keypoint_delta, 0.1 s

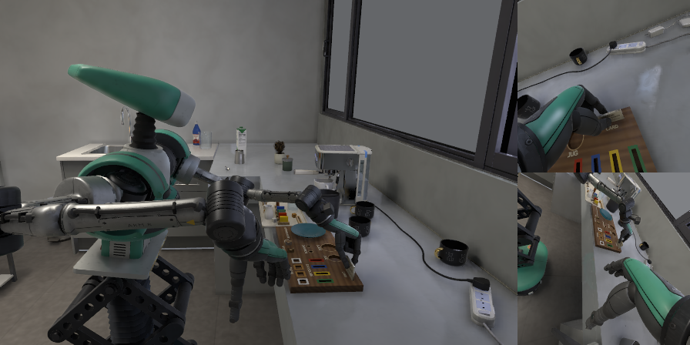R -9 354 511, 0 100 0, 45 0 89, 96, tips 15 -12 123, 21 106 124, 4 106 125, -13 107 122, -28 104 102. L 264 492 863, 7 96 -28, -98 2 -19, 0, tips 16 -39 125, 16 -56 126, 6 -45 63, -10 -43 56, -22 -42 51. Base. Camera 1395, 0 25 97, 100 -1 0

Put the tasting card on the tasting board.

R500500500t500500500i500500500r500500500 L500500500t500502500i499497500m500500500r500500500l500500500 B500500500
